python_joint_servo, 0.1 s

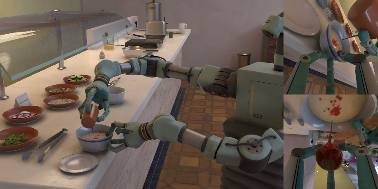R joints -43 96 50 92 -65 51 64, 550 -470 143, 74 47 -49, -30 87 39, 48, tips 0 -32 146, 29 16 146, -27 16 146. L joints 70 -21 -71 62 -131 43 -11, 501 -415 41, 22 -88 -41, 10 -40 91, 21, tips 0 26 147, 18 -10 145, -8 -6 146. Torso joints 350. Camera 1209 432 557, -68 -67 -30, -69 72 -2
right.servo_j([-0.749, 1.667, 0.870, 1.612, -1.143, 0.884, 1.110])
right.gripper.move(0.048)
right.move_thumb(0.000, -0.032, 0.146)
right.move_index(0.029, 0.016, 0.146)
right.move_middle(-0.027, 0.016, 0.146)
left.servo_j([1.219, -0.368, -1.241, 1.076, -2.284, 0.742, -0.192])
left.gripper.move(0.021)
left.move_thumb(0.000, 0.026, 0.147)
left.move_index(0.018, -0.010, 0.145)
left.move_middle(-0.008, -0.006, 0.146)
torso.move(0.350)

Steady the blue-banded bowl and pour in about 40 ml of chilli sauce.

right.servo_j([-0.730, 1.697, 0.857, 1.606, -1.207, 0.930, 1.150])
right.gripper.move(0.033)
right.move_thumb(0.000, -0.022, 0.143)
right.move_index(0.016, 0.009, 0.141)
right.move_middle(-0.014, 0.008, 0.141)
left.servo_j([1.216, -0.365, -1.240, 1.082, -2.288, 0.739, -0.189])
left.gripper.move(0.017)
left.move_thumb(0.000, 0.023, 0.146)
left.move_index(0.017, -0.009, 0.145)
left.move_middle(-0.007, -0.004, 0.145)
